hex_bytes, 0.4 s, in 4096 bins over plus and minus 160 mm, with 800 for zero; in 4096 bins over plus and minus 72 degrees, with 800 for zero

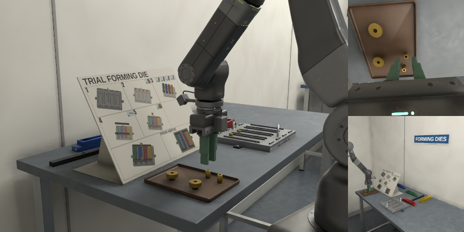R 88 298 885, 0 100 0, 59 0 80, 25. Base. Camera 358, 0 21 98, 100 0 0

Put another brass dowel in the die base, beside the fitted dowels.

80780882F800800800C4C800800800
